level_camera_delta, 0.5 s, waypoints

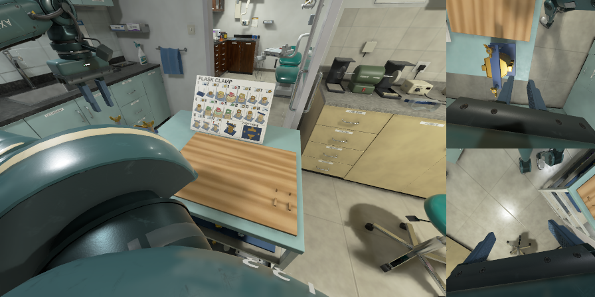R 428 190 -47, 0 100 0, -64 0 77, 110. L -348 197 427, 0 100 0, -43 0 -90, 28. Base. Head 50 40. Camera 516, 0 65 76, 100 0 0

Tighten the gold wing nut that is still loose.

done
